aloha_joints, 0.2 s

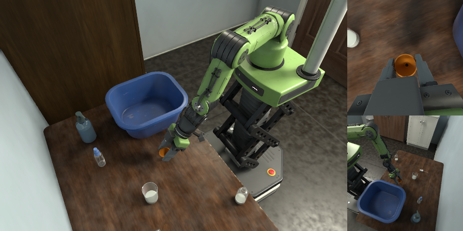R joints -21 72 -7 95 12 -17 33, 542 74 45, 56 -12 -82, -20 -98 0, 44. Torso joints 281. Camera 760 596 925, -30 -58 -76, -87 49 -3
[-0.373, 1.258, -0.128, 1.664, 0.202, -0.293, 0.578, 0.46, 0.281]

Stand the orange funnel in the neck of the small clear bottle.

[-0.377, 1.195, -0.130, 1.729, 0.176, -0.315, 0.535, 0.44, 0.281]
